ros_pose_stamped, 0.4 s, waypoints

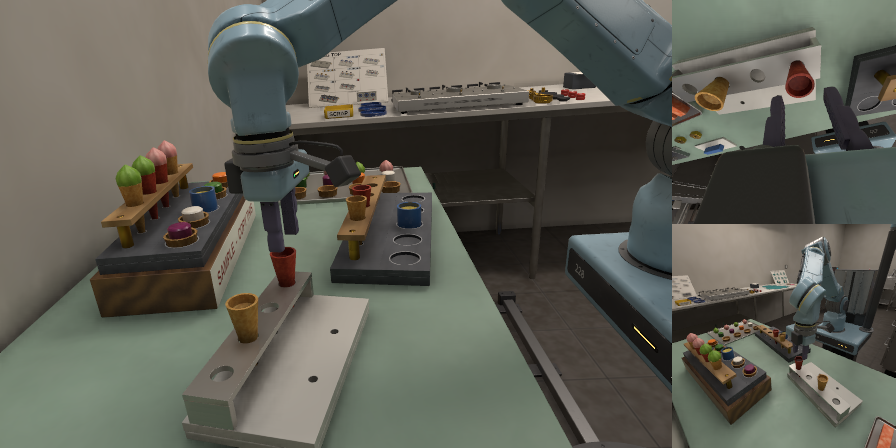R 630 156 981, 0 0 -100, -21 -98 0, 40. Base. Camera 531 637 1186, 6 -93 -37, -100 -3 -8
pose: {position: {x: 0.6300, y: 0.1561, z: 0.9808}, orientation: {x: -0.994, y: 0.108, z: 0.002, w: 0.001}}
gripper: {position: 0.0396}
base: {forward: 0.0000, left: 0.0000, turn_left: 0.000}

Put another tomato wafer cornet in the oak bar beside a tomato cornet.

pose: {position: {x: 0.6345, y: 0.1531, z: 0.9419}, orientation: {x: -0.994, y: 0.112, z: 0.002, w: 0.001}}
base: {forward: 0.0000, left: 0.0001, turn_left: 0.000}
